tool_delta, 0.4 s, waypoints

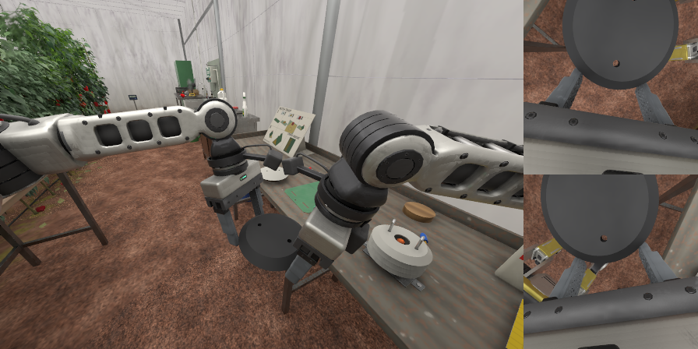R 72 262 195, -21 97 15, 56 -1 83, 74. L -29 261 263, 21 97 -15, -55 -1 -84, 75. Base. Camera 459, 0 48 88, 100 0 0

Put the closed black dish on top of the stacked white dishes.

R505499500500502500499 L505501501500501500498 B572492375
